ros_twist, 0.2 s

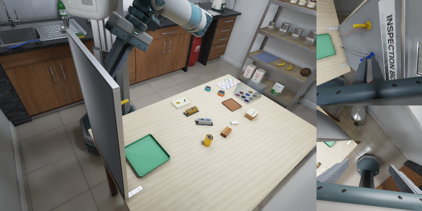R 520 52 650, 0 0 -100, 0 -100 0, 128. L 635 440 482, 46 -35 -81, 65 -49 58, 13. Camera 1044 713 796, -72 -18 -67, -31 95 7

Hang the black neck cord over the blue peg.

right_twist: {linear: {x: 0.000, y: 0.000, z: 0.000}, angular: {x: 0.00, y: 0.00, z: 0.00}}
right_gripper: {position: 0.128}
left_twist: {linear: {x: -0.075, y: 0.057, z: 0.040}, angular: {x: 0.00, y: 0.00, z: 0.00}}
left_gripper: {position: 0.013}
